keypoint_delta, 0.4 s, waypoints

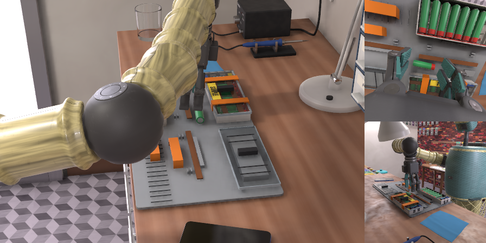R 6 647 1203, -9 100 -1, 0 1 100, 73. Camera 713, -1 51 86, 100 2 0

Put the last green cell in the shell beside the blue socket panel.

R502504503505500501496499501
